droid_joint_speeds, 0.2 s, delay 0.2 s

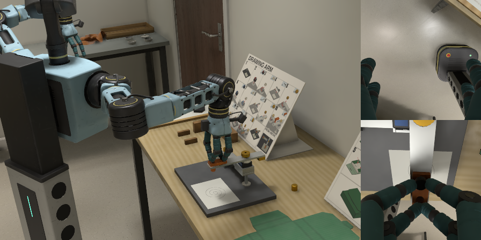R joints 81 132 -81 124 98 -94 111, 193 -517 141, -8 4 -100, -47 -88 1, 9, tips 18 -12 130, 19 13 131, -19 6 130, -19 -4 130. L joints -2 121 11 98 -58 93 -78, 406 426 290, 0 0 -100, 0 -100 0, 112, tips 19 66 131, 19 -66 131, -19 -66 131, -19 66 131. Torso joints 645. Base. Camera -816 -1293 830, 68 61 -40, 64 -76 -8

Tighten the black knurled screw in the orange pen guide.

[-0.04, 0.02, 0.00, 0.00, 0.06, 0.10, 0.51, 1.00, 0.000, 0.000, 0.000, 0.000, 0.000, 0.000, 0.000, 0.000, 0.000, 0.000, 0.000, 0.000, 0.00, 0.00, 0.00, 0.00, 0.00, 0.00, 0.00, 0.00, 0.000, 0.000, 0.000, 0.000, 0.000, 0.000, 0.000, 0.000, 0.000, 0.000, 0.000, 0.000, 0.000, 0.000, 0.000, 0.00]
